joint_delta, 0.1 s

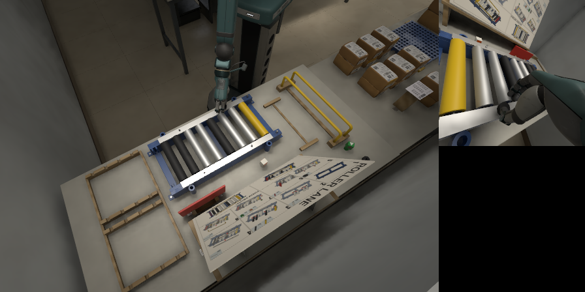R joints -23 45 114 -18 3, 559 235 97, 2 5 -100, 93 36 4, 31, tips 19 26 120, 21 73 125, 3 72 122. Torso joints 742. Base. Camera 1040 592 902, -34 -28 -90, -59 81 -3

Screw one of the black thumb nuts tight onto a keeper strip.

R488513502486332530t510470501i500500500m500500500 T499
